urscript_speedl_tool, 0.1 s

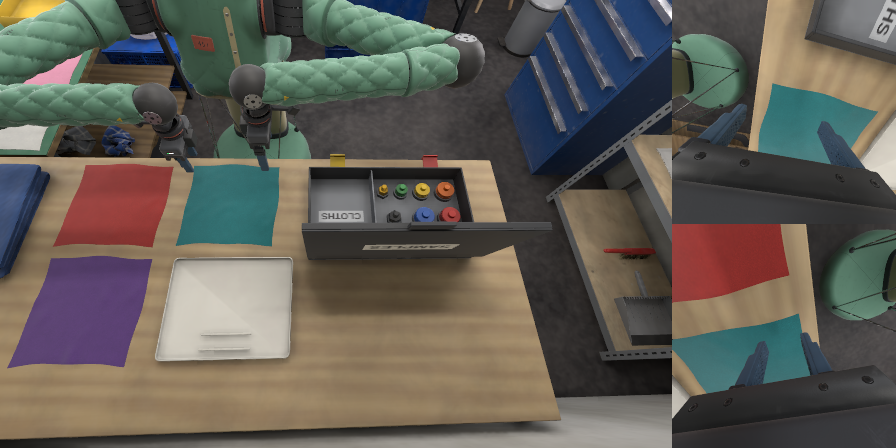R -378 755 540, 0 100 0, -2 0 100, 46. L -158 700 542, 0 100 0, 3 0 -100, 100. Base. Camera 825, 4 91 42, 100 -4 0

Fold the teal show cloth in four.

speedl(in_tool([0.000, -0.001, 0.075, 0.00, 0.00, 0.00]), a=5) # right
rq_move(149) # right
speedl(in_tool([0.004, 0.006, 0.145, -0.02, -0.04, -0.04]), a=5) # left
rq_move(33) # left
set_base([0.000, 0.000, 0.00])
